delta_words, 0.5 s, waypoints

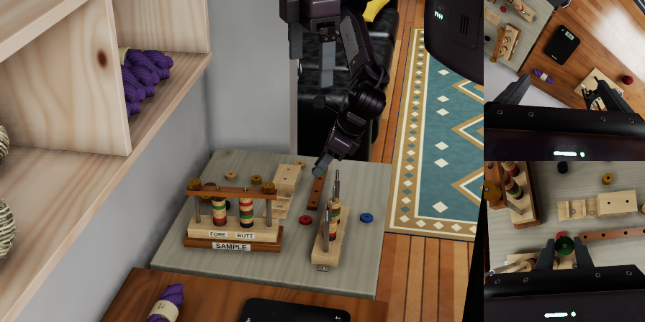R 150 860 1432, -48 87 13, 25 0 97, 30. L 90 427 1023, 0 100 0, 30 0 -95, 110. Base. Camera 1014, -2 50 86, 100 4 0

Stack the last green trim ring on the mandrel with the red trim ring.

R right 18 up 8 near 109 tipleft 1 close 30 L right 1 near 2 tipaway 0 B500500500
